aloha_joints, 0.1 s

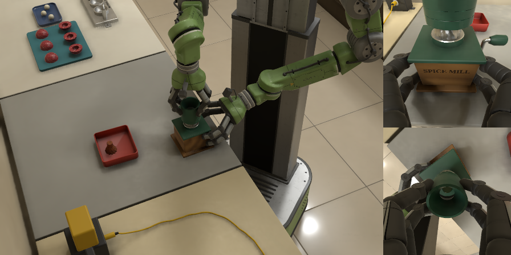R joints -27 -41 81 72 122 146 -142, 367 -54 966, 0 0 -100, 35 -94 0, 35, tips 19 -26 146, 18 25 146, -18 27 146, -18 -27 145. L joints -54 -38 7 103 95 19 -9, 341 -35 863, 76 -55 -34, -59 -81 -1, 77, tips 18 46 146, 18 -47 146, -18 -47 146, -18 46 146. Torso joints 786. Base. Camera 1300 529 2002, -60 -37 -71, -50 87 -4
[-0.936, -0.671, 0.122, 1.804, 1.651, 0.340, -0.156, 0.61, 0.018, 0.046, 0.146, 0.018, -0.047, 0.146, -0.018, -0.047, 0.146, -0.018, 0.046, 0.146, -0.464, -0.722, 1.413, 1.255, 2.127, 2.542, -2.481, 0.28, 0.019, -0.026, 0.146, 0.018, 0.025, 0.146, -0.018, 0.027, 0.146, -0.018, -0.027, 0.145, 0.786, 0.000, 0.000, 0.000]

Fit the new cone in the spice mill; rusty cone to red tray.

[-0.935, -0.673, 0.123, 1.805, 1.655, 0.338, -0.155, 0.49, 0.018, 0.008, 0.138, 0.017, 0.010, 0.126, -0.019, 0.009, 0.125, -0.019, -0.010, 0.127, -0.463, -0.704, 1.353, 1.278, 2.162, 2.496, -2.446, 0.16, 0.018, 0.008, 0.130, 0.018, -0.022, 0.118, -0.018, -0.021, 0.118, -0.018, 0.020, 0.120, 0.786, 0.000, 0.000, 0.000]
